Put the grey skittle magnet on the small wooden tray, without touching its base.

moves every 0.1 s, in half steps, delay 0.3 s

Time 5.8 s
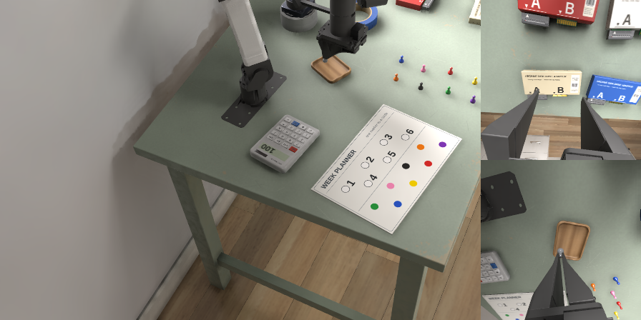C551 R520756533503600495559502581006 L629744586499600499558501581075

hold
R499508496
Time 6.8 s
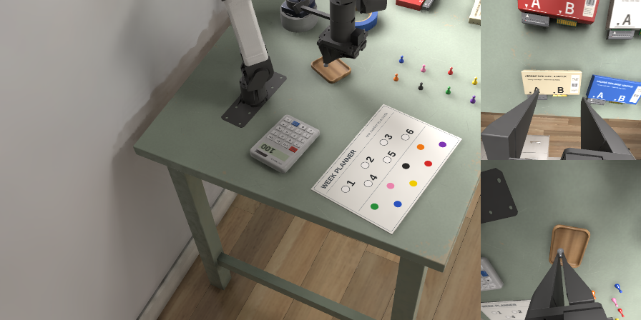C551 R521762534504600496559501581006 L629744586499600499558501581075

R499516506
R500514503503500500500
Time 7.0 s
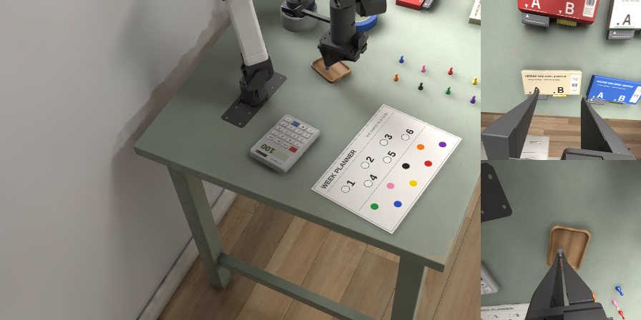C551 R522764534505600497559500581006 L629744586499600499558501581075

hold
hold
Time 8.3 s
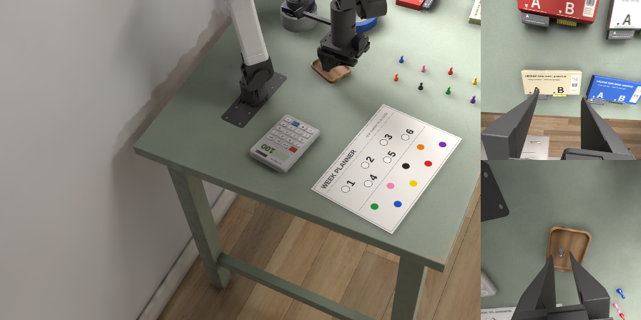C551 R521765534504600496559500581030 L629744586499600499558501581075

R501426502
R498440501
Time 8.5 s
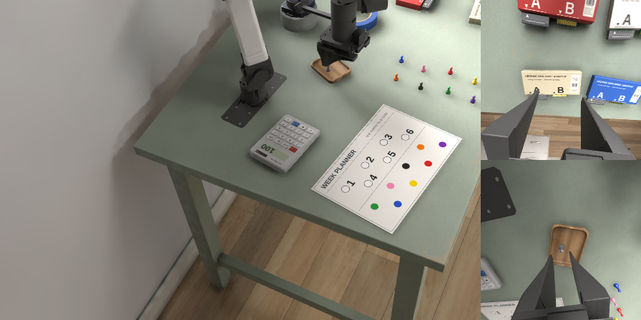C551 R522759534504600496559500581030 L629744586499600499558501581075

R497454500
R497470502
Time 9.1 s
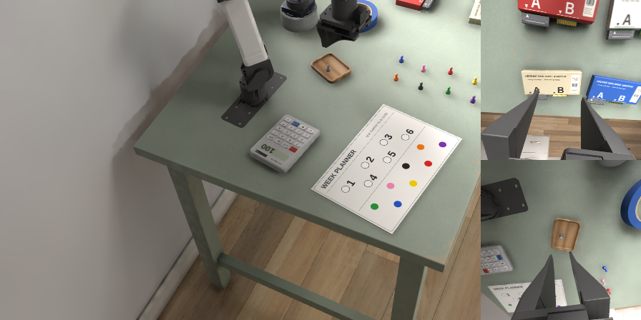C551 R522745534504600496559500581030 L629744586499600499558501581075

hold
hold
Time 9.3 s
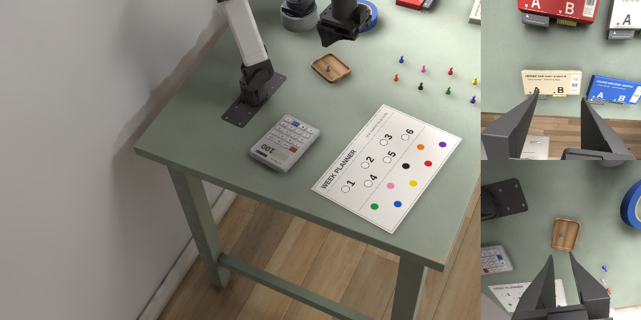C551 R522745534505600496559500581030 L629744586499600499558501581075

hold
hold
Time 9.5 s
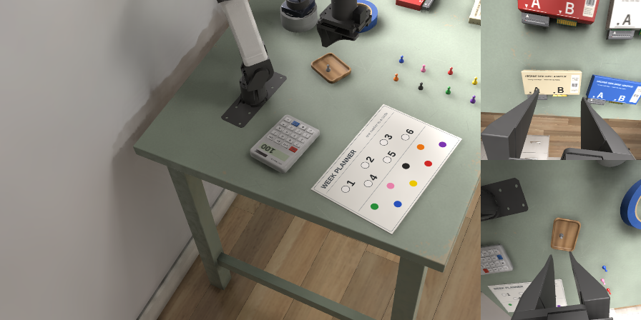C551 R522745534505600496559500581030 L629744586499600499558501581075

hold
hold
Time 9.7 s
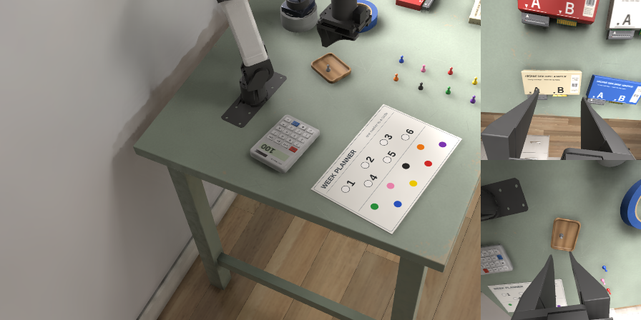C551 R522745534505600496559500581030 L629744586499600499558501581075

hold
hold
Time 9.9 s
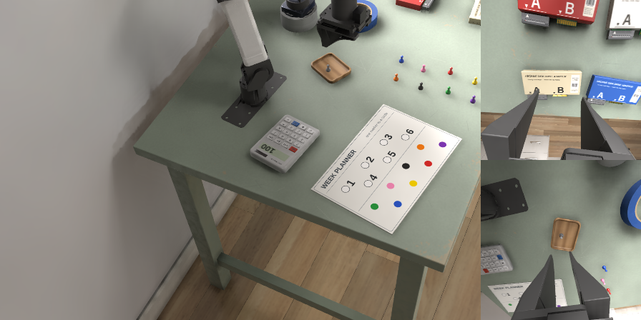C551 R522745534505600496559500581030 L629744586499600499558501581075

done
